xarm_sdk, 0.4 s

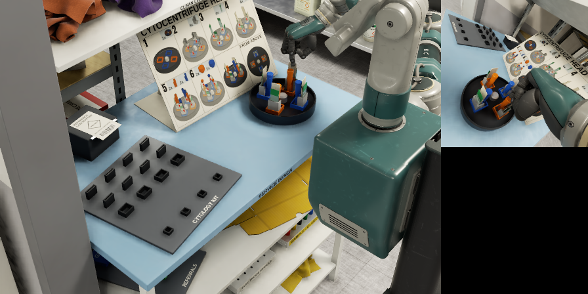R 562 -448 131, 5 24 -97, 59 78 23, 0, tips 21 44 81, 18 46 124, 6 43 75, -10 40 66, -23 39 60. Base. Camera -343 834 1113, 52 -56 -64, -74 -68 0
arm.set_servo_cartesian([562.0, -448.4, 130.6, 166.9, -6.1, 144.4])
arm.set_gripper_position(0)
arm.move_thumb(21.4, 43.8, 80.7)
arm.move_index(17.5, 46.0, 123.6)
arm.move_middle(6.2, 43.2, 74.6)
arm.move_ring(-9.9, 40.4, 66.4)
arm.move_little(-22.6, 39.0, 60.2)
base.move(0.0, 0.0, 0.0)

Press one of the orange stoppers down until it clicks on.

arm.set_servo_cartesian([566.4, -452.0, 106.0, 167.0, -5.9, 144.4])
arm.move_thumb(21.4, 43.9, 80.8)
arm.move_index(17.1, 46.3, 123.6)
arm.move_middle(6.2, 42.9, 74.7)
arm.move_ring(-10.0, 39.9, 66.8)
arm.move_little(-22.6, 39.0, 60.1)
